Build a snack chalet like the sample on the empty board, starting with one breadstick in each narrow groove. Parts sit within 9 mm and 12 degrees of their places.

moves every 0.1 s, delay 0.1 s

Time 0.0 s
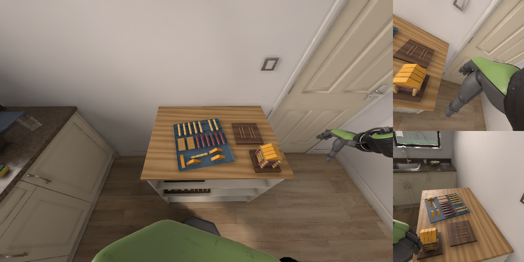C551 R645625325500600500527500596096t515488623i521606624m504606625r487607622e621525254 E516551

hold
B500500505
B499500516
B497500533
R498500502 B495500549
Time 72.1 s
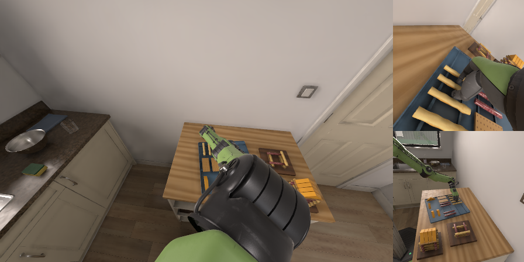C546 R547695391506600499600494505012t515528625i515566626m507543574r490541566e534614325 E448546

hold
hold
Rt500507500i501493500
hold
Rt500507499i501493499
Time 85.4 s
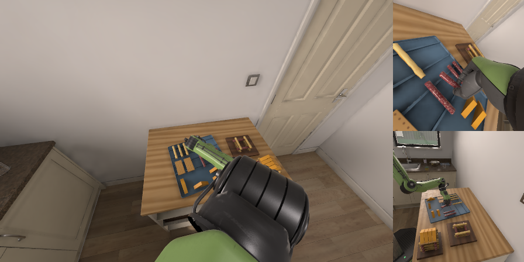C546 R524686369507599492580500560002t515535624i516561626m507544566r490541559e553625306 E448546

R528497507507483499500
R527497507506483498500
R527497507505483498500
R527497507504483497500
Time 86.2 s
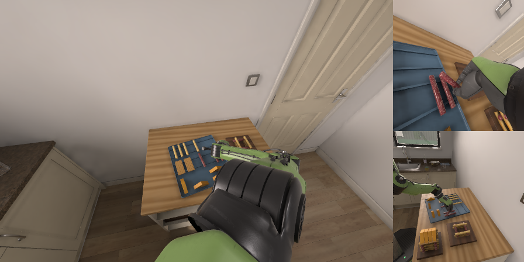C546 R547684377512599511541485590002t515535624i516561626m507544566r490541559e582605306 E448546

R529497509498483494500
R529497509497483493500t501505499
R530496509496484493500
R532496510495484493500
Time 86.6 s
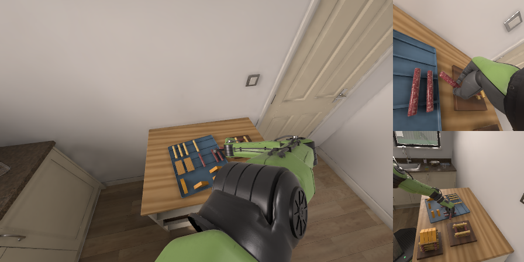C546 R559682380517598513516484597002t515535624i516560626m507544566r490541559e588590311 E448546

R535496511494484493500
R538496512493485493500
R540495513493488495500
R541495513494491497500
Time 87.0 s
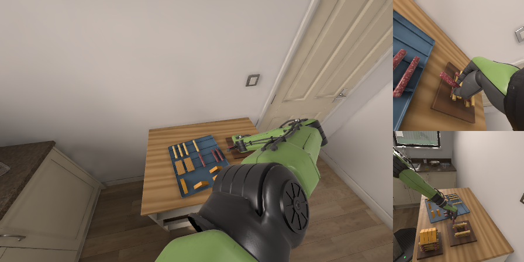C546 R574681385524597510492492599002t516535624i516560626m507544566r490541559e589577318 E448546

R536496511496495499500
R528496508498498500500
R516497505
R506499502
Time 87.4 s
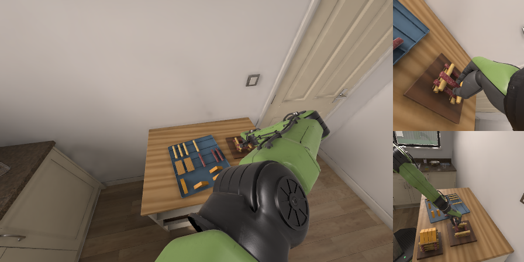C546 R588679389525597506483498599002t516535624i516560626m507544566r490541559e588573321 E448546

R501500500
hold
hold
R500503500501500501500
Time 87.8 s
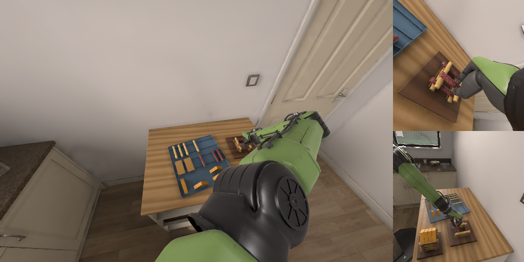C546 R590679390526596506483498599002t516535624i516560626m507544566r490541559e589574320 E448546

R501509499502500502500
R501512498502500501500
R500511499502499500500
R499508500502499500500
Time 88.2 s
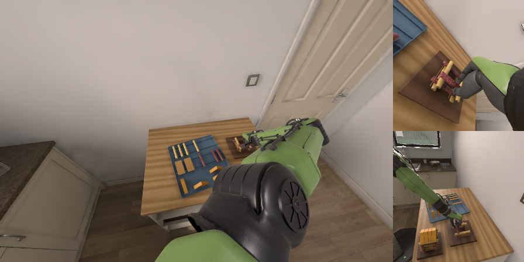C546 R591682390524597508483496599002t516535624i516560626m507544566r490541559e590579317 E448546

R499506500
R500504500
hold
hold
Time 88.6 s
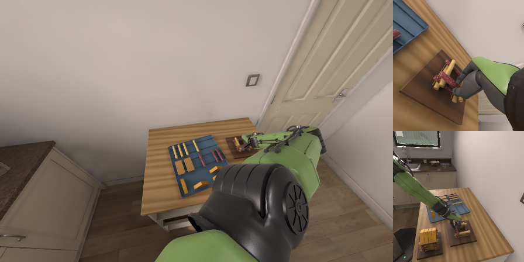C546 R590685390524597510482495598002t516535624i516560626m507544566r490541559e590584314 E448546

hold
Rt501504499i500496498
Rt500501500i500499500
Rt500499500i500501500
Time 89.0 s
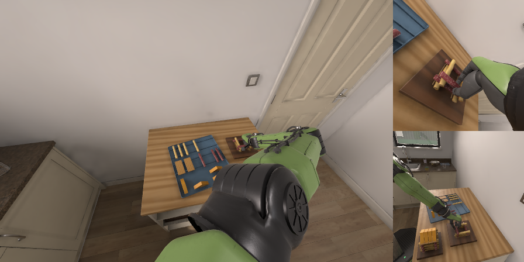C546 R591685390524597510482494598003t516535624i516561625m507544566r490541559e590584314 E448546

Rt500498500i500502500
Rt500496500i500503500
Rt500496500i500504500
Rm500500502r500499502
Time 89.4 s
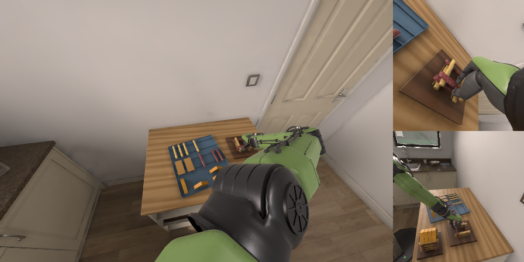C546 R590685390524597510482494598007t516531625i516563626m507544566r490541559e590584314 E448546

Rm500499505r500499504
Ri499500500m500499505r500499505
Rm499500505r500500504
Rm499500502r500500503
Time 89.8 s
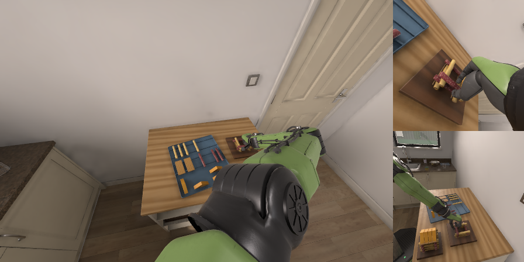C546 R591685390524597510482494598010t515529624i515566626m507543571r490540563e590584314 E448546

Rm500500502
hold
R499497500t499499500
R498489500499502498500m500501501
R493485499500504497500t500499500
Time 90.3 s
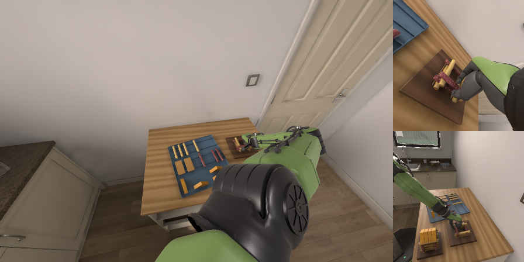C546 R590685390524597510482495598010t515529624i515566626m507543573r490540566e590583314 E448546

R482487497503507496500
R474493494506510496500
R472498492508513498500
R475501492508515501500
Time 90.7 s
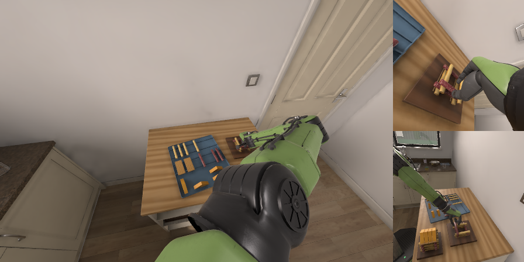C546 R585680389530595511491492599011t515528625i515565626m507544574r490540566e589577318 E448546

R478502494508516502500
R480503496507516502500
R481504496505516501500
R481504497504516501500
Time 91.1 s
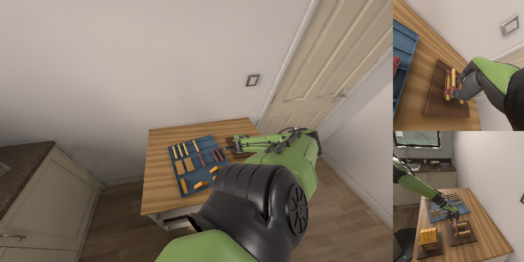C546 R575680387531594514514481597011t515528625i515565626m507544574r490540566e588587314 E448546

R482503497503517501500
R483503497502517501500
R485503497501517500500
R486502498500518500500
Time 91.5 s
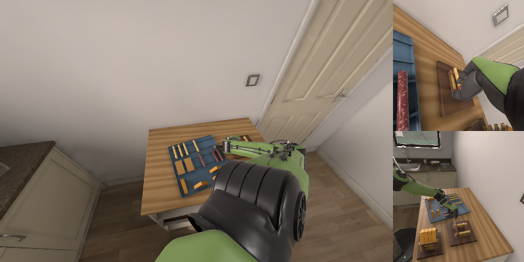C546 R568682385532594511537477590011t515528625i515565626m507544574r490540566e583600310 E448546

R486502498499518500500
R486502498497517500500
R487502499496517500500
R488502499496517500500
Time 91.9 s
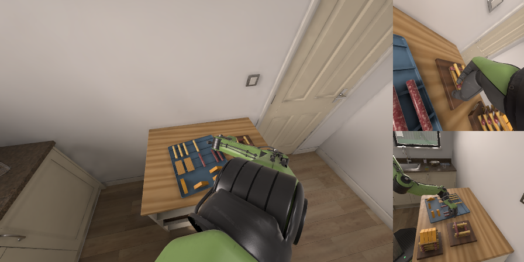C546 R562683384534594500559479578011t515528625i515565626m507544574r490540566e572610311 E448546

R488502499495517500500
R487503498494516500500
R486503498494516501500
R486503498494516501500
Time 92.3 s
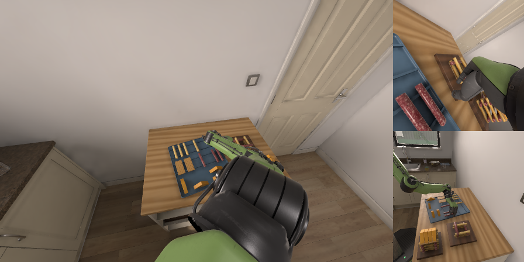C546 R556684383532594486576484563011t515528625i515565626m507544574r490540566e559616314 E448546

R483503498494516502500
R481503497493515503500
R480504496494512503500
R483503497495509503500
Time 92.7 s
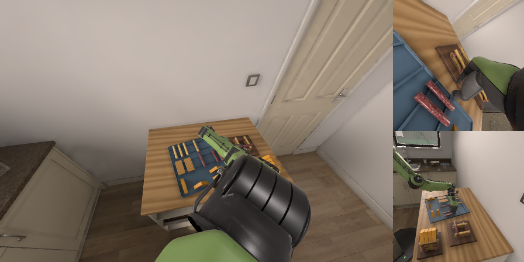C546 R549686381524592470589491545011t515528625i515565626m507544574r490540566e544617320 E448546

R490502498
R497500499
hold
hold
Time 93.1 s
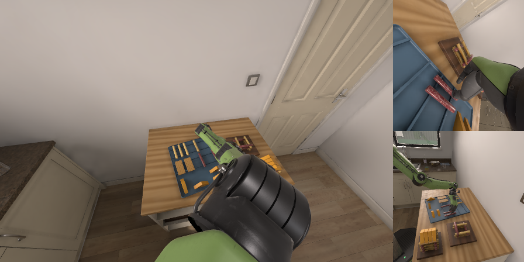C546 R544687380519591464592496538011t515528625i515565626m507544574r490540566e538616323 E448546

hold
R501506498500502500500
R502512497500504501500
R501514497501504501500
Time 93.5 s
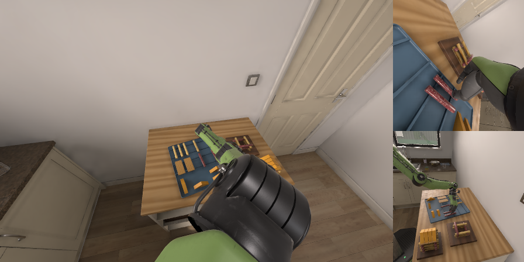C546 R544688380519591464593496538011t515528625i515565626m507544574r490540566e538616323 E448546

R500513498502502502500
R500512499
R500509499502500501500
R500506500502500501500
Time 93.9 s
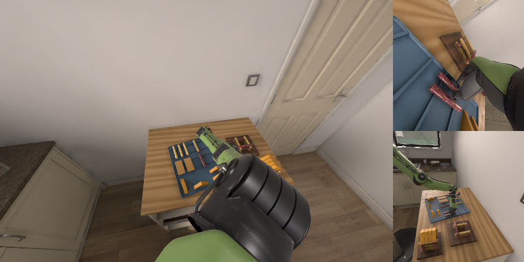C546 R545693379515592465594497534011t515528625i515565626m507544574r490540566e535617323 E448546

R500505500
R500503500
hold
R500500500
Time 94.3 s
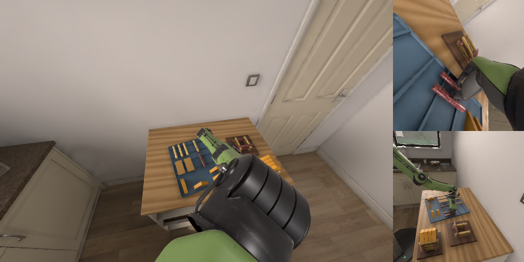C546 R545696379514593467594498534011t515528625i515565626m507544574r490540566e534617323 E448546

hold
Rt500505500i501494500
hold
Rt500505500i501493500
Rt499505500
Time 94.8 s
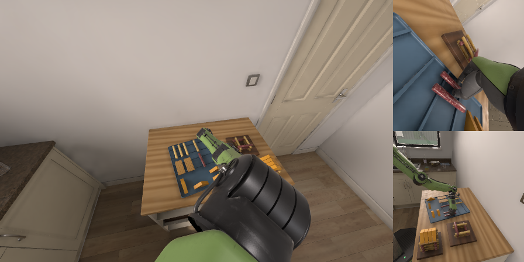C546 R545696379514593467594498534005t515532625i516560626m507544574r490540566e534617323 E448546

Rt500503499i500496499
Rt501505498i501494497m500500497r500500497
hold
Rt501508498i501492498m500500497r500500497
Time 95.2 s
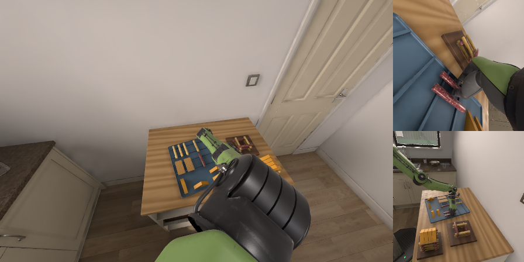C546 R545696379514593467594498534003t515533624i516558625m507544573r490540564e534617323 E448546

Ri501493499m500500497r500500497
Rm500500497
hold
R500499500m500500497r500501498
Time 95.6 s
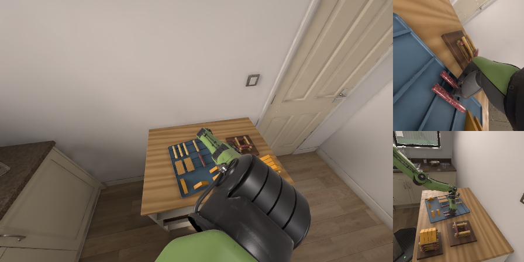C546 R545696379514593467594498534003t515534624i516559626m507544569r490540561e534617323 E448546

R500491501499500499500
R502482502497499497500
R508474507497495496500
R516473511498490496500
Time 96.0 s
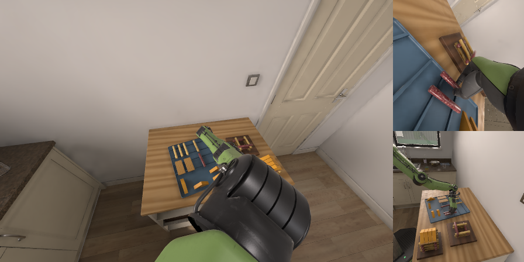C546 R545691380517592464593496535003t515533624i516559626m507544566r490541559e536616323 E448546

R521479513500486496500
R521487513501483497500
R519492512503482497500
R516495511503482498500
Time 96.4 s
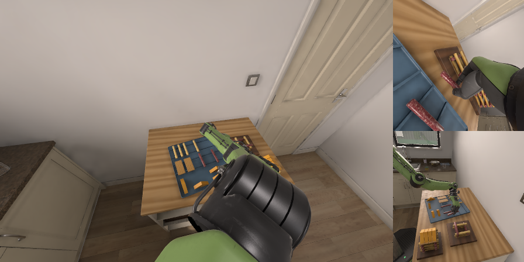C546 R554683385529591470584492554003t515533624i516559626m507544566r490541559e545615322 E448546

R515497509503483498500
R514497509503483498500
R513498508503483498500
R512498507503482498500
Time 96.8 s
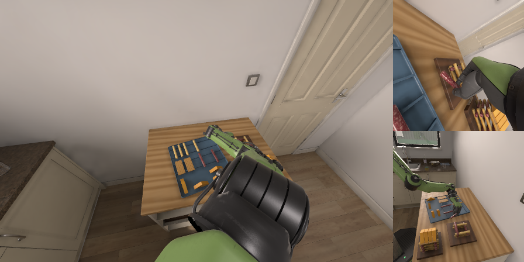C546 R561682390538591482567486573003t515533624i516559626m507544566r490541559e557614319 E448546

R511499506503482499500
R511499507503482499500
R512499507502483499500
R512499507501483499500
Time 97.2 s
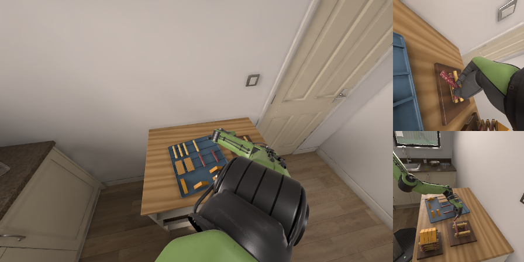C546 R566681393542590496546482587003t515533624i516559626m507544566r490541559e567610315 E448546

R512499507501482499500
R513499507500482499500
R514498508500482499500
R515499509499482499500
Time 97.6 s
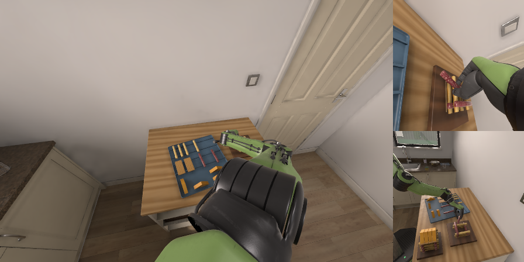C546 R571681397544590508523480595003t515533624i516559626m507544566r490541559e576604314 E448546

R517498510499482499500
R519498511499483500500
R522497513499483501500
R524497514499484501500
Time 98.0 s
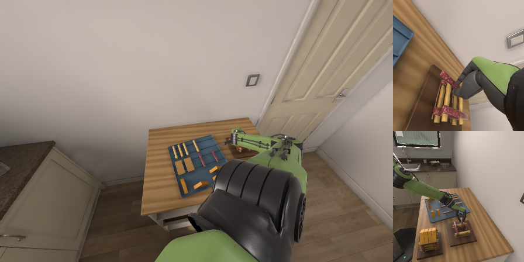C546 R578680401541589518498482598003t515533624i516559626m507544566r490541559e582596315 E448546

R523497514499488502500
R519498512500492503500
R510498508
R503499503
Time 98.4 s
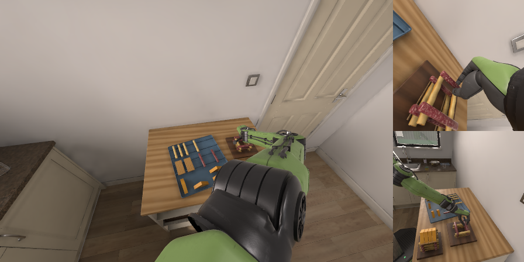C546 R587679407535591523483482597003t515534624i516559626m507544566r490541559e583592316 E448546

hold
hold
R500505502
R500511503
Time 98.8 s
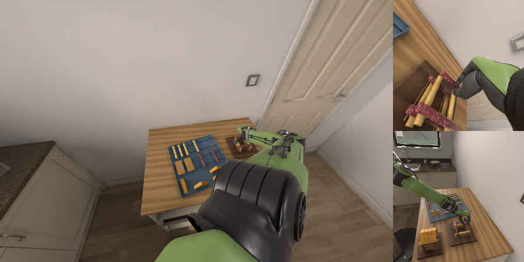C546 R587679407535591523483482597003t515534624i516559626m507544566r490541559e583593316 E448546

R500513502
R499510501500500499500
R499507500
R500505500
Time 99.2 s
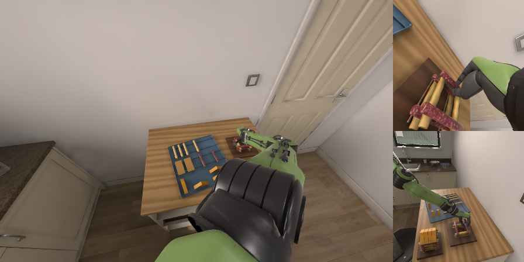C546 R587684408536591523483482597003t515534624i516559626m507544566r490541559e579599315 E448546

hold
hold
hold
Rt500505499i501494498
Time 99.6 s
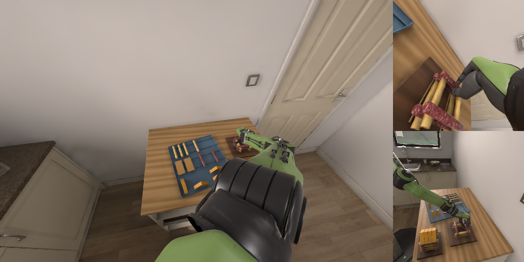C546 R587685408536591523483482597003t515533624i516559626m507544566r490541559e578600315 E448546

Rt500502500i500498500
Rt500499500i500501500
Rt500498500i500502500
Rt500497500i500503500
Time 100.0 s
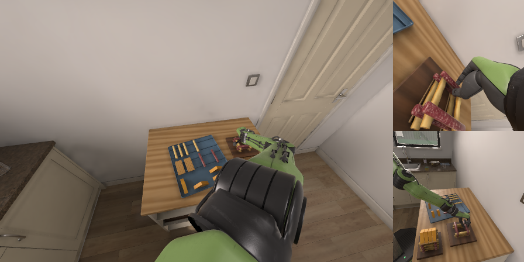C546 R587685408536591523483482597005t515532625i516560626m507544566r490541559e578600316 E448546

Rt500496500i499504500
Ri499505499m500499503r500499503
Rt500499499m500498504r500499505
Rm500498504r500499505
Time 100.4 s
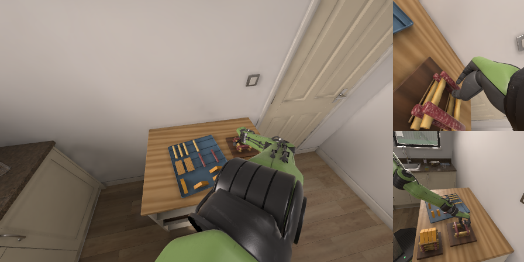C546 R587685408536591523483482597010t515528625i515564626m507543568r490541561e578600316 E448546

Rm500499503r500500504
hold
Ri500499500m499501502
Ri500499500
hold
Rm500501501
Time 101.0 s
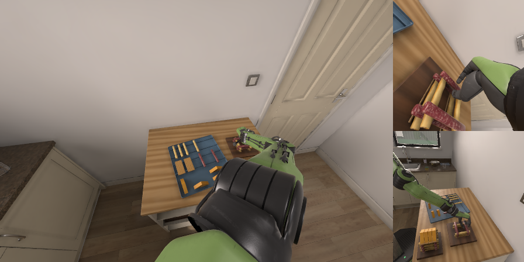C546 R587685408536590523483482597010t515529624i515565625m506543573r490540566e578600316 E448546

R500499500t500499501i500501500m500501501
R500491501m500501501
R499481503501499500500t500499500
R492471509502495501500
R482466516502491501500
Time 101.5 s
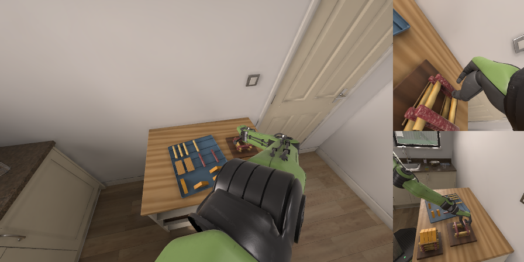C546 R587680409535590524482481596012t515528624i515566625m506544574r490540566e580597316 E448546

R473463521503487501500
R468464523502485501500
R465464522502483501500
R464465520502483501500
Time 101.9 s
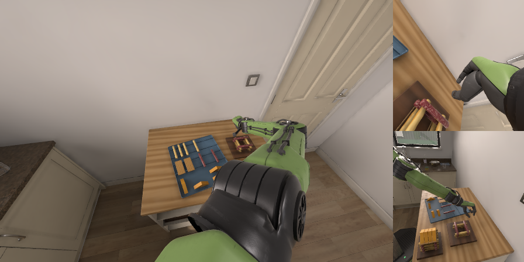C546 R575665418528590534464477590013t515527624i515566625m506544574r490540566e583585322 E448546

R462466518502482501500
R460466515502482501500
R459467512501482501500
R458468509500482500500
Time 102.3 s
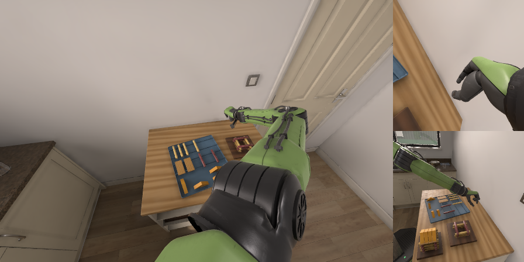C546 R559651426518589542443475578013t515527624i515566625m506544574r490540566e581575328 E448546

R458471506500481500500
R458472503499481500500
R458472499499482500500
R458474496499482499500
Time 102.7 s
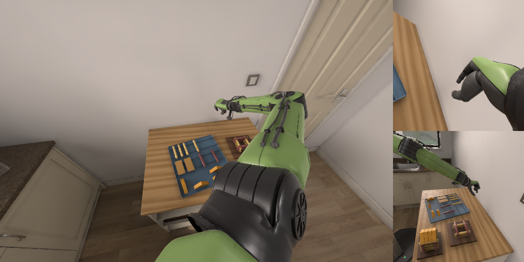C546 R541638428506589545424475560013t515527624i515566625m506544574r490540566e577564333 E448546

R459476493499482498500
R460477490498482498500
R461478488497482498500
R461480485497482498500
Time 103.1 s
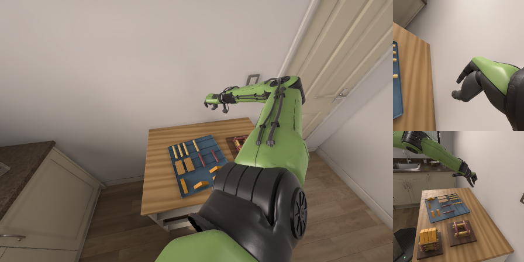C546 R524629425497590543410479539013t515527624i515566625m506544574r490540566e571555337 E448546

R463482483496482498500
R464483481496482497500
R465484479496482497500
R467485477496483496500
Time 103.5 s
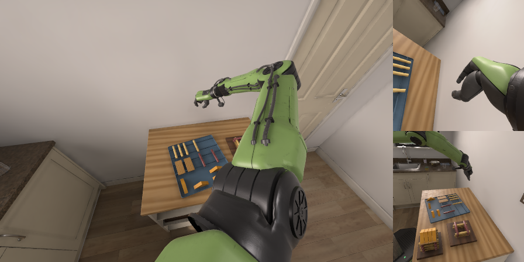C546 R508621417491592537403484515013t515527624i515566625m506544574r490540566e564546341 E448546

R469487475495483496500
R470488473495483496500
R473489472494483496500
R475489471494483495500
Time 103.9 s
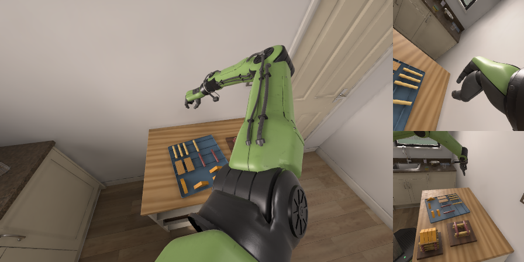C546 R496616407488595528401490492013t515527624i515566625m506544574r490540566e556538343 E448546

R477490470494484495500
R479491470494485495500
R483493474495487495500
R488495479496489496500
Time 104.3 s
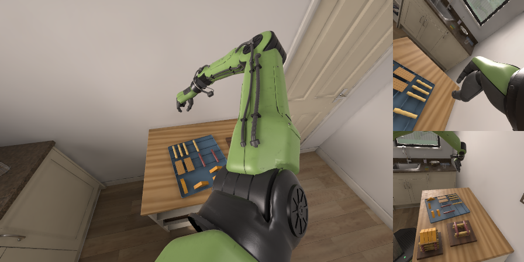C546 R486612394490598517405496470013t515527624i515566625m506544574r490540566e548531344 E448546

R494497488
R498498495499498499500
hold
R501500500
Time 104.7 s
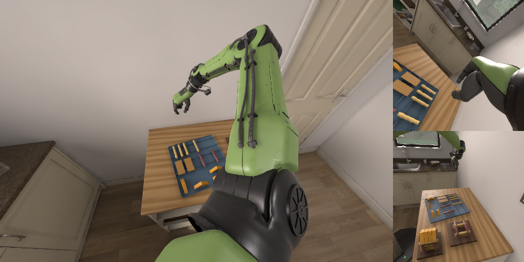C546 R484611390492599514407498463013t515527624i515566625m506544574r490540566e543528344 E448546

hold
hold
R500500500
R500503500
R500508500e500508500
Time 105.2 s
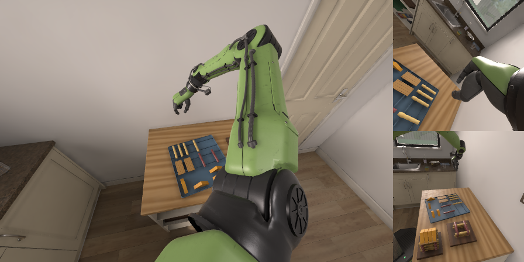C546 R484611390492599514407498463013t515527624i515566625m506544574r490540566e543528344 E448546

R500513499e500514500
R500517500e500518500
R499519500e500519500
R500524500e500522500
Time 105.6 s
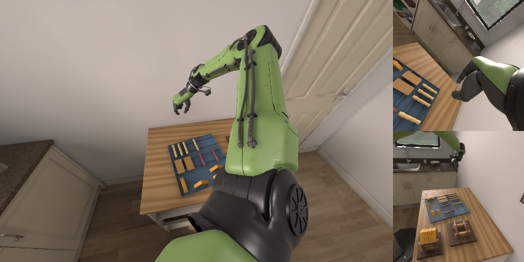C546 R484612390492599514407498463013t515527624i515566625m506544574r490540566e543528344 E448546

R500527500e500524500
R500526500e500524500
R499524500e500523500
R499524500e500523500
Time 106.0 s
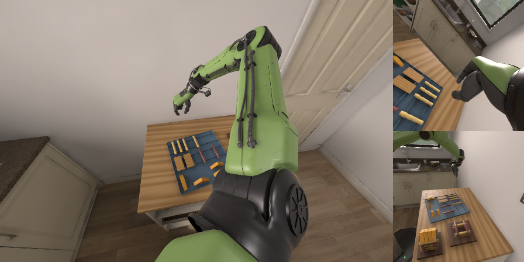C546 R484613390492599515407498464013t515527624i515566625m506544574r490540566e543528344 E448546

R499525500e500523500
R499524500e500523500
R499523500e500523500
R499523501e500523500
